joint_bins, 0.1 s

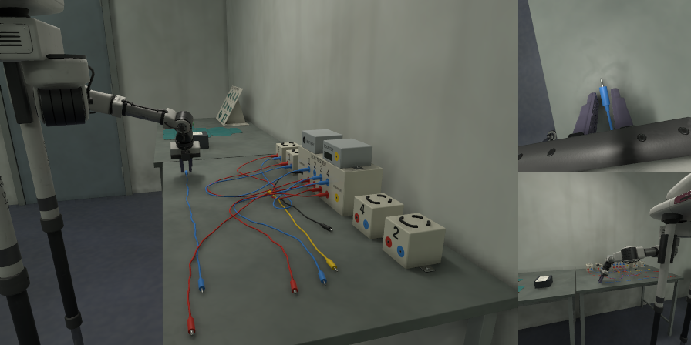R joints -103 90 107 108 -59 -77 -100, 539 455 845, 1 43 -90, 100 -3 0, 20. Torso joints 681. Base. Camera 471 -944 1239, 25 93 -29, 97 -26 -1

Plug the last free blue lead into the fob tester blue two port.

128 127 129 127 129 128 128 47 128 128 128 128
